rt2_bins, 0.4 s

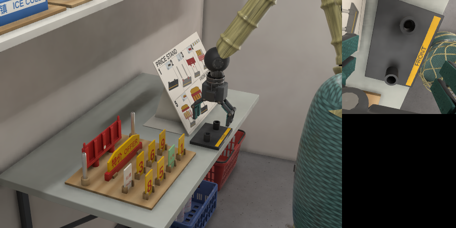R 556 -199 72, 0 1 -100, -100 -7 0, 112. Base. Camera -29 1239 866, 42 -79 -45, -88 -47 2

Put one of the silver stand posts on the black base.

0 137 154 138 128 128 128 91 128 128 128
